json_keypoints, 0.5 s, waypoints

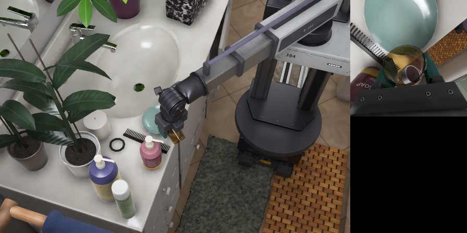R 564 -371 48, -6 -9 -99, -82 57 0, 53. Base. Camera 1242 -103 1257, -51 -19 -84, -31 95 -2
{"arm": {"points": [571.7, -360.4, 167.0, 594.1, -391.8, 47.6, 533.9, -350.1, 47.9]}, "base": [0.0, 0.0, 0.000]}

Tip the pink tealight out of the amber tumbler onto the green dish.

{"arm": {"points": [569.6, -355.5, 170.0, 575.1, -393.4, 51.4, 512.8, -367.4, 59.6]}, "base": [-0.1, 0.0, 0.000]}
